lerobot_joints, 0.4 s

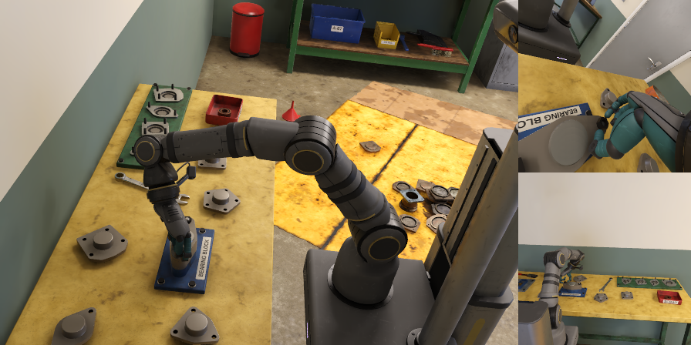R joints -8 34 -18 80 39 95 -136, 462 52 69, -1 3 -100, -50 87 3, 15, tips 14 20 90, 14 59 92, 6 37 62. Torso joints 469. Base. Camera 350 812 836, -3 -81 -58, -99 -4 11
{"j1.pos": -8.0, "j2.pos": 34.0, "j3.pos": -18.3, "j4.pos": 79.7, "j5.pos": 39.2, "j6.pos": 95.2, "j7.pos": -135.7, "grip.pos": 19, "thumb_x.pos": 13.7, "thumb_y.pos": 20.4, "thumb_z.pos": 90.4, "index_x.pos": 13.9, "index_y.pos": 59.2, "index_z.pos": 91.7, "middle_x.pos": 5.7, "middle_y.pos": 37.0, "middle_z.pos": 61.7, "t1.pos": 469.4, "forward.pos": 0.0, "left.pos": 0.0, "turn_left.pos": 0.0}

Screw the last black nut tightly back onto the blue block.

{"j1.pos": -9.1, "j2.pos": 42.1, "j3.pos": -13.7, "j4.pos": 66.2, "j5.pos": 26.4, "j6.pos": 108.0, "j7.pos": -154.1, "grip.pos": 19, "thumb_x.pos": 13.7, "thumb_y.pos": 20.3, "thumb_z.pos": 90.4, "index_x.pos": 13.9, "index_y.pos": 59.7, "index_z.pos": 91.6, "middle_x.pos": 5.7, "middle_y.pos": 37.0, "middle_z.pos": 61.8, "t1.pos": 469.7, "forward.pos": 0.0, "left.pos": 0.1, "turn_left.pos": 0.0}
